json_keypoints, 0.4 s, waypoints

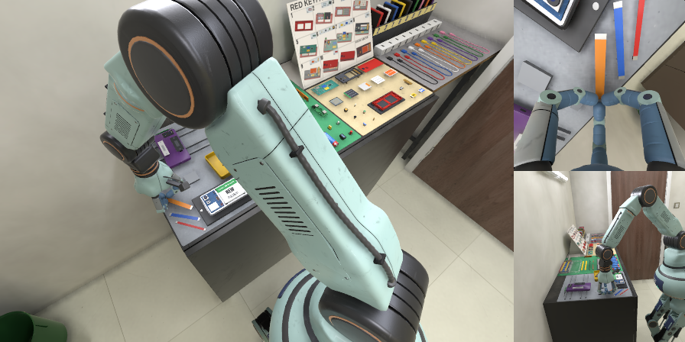R 454 186 17, -1 0 -100, -10 99 0, 5, tips 0 -11 132, 10 7 132, -8 4 132. Camera 29 169 643, 47 -33 -82, -57 -82 0
{"arm": {"points": [455.0, 185.8, 137.3, 455.6, 173.0, 17.3, 453.0, 198.1, 17.3], "thumb": [0.0, -10.9, 132.1], "index": [9.6, 6.6, 132.1], "middle": [-8.0, 4.5, 132.1]}}

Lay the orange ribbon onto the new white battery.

{"arm": {"points": [445.0, 171.1, 164.1, 446.5, 160.6, 44.1, 442.0, 181.0, 44.1], "thumb": [0.0, -8.2, 130.6], "index": [5.9, 3.6, 129.6], "middle": [-5.0, 2.6, 129.9]}}
